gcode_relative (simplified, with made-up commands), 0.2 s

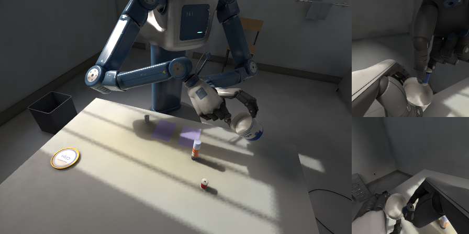R 696 -145 215, 17 66 -73, 97 -26 -1, 4, tips 21 47 176, 23 81 178, 9 64 92, -15 60 82, -31 59 75. L 721 -58 171, 81 11 -57, -50 -38 -78, 93, tips 22 -8 177, 29 -126 178, 6 -120 178, -17 -117 173, -39 -122 155. Camera 1118 -658 717, -64 40 -66, 48 88 6

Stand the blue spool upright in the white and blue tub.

T1 G91 G1 X5.9 Y11.2 Z-12.4 A0.1 B-0.2 C0.0 S0.0
T2 G91 G1 X-0.3 Y-0.3 Z0.2 A0.0 B0.0 C0.0 S78.2
T2 M100 (thumb) -1.0 0.1 0.0
T2 M100 (ring) 0.0 -1.2 0.0
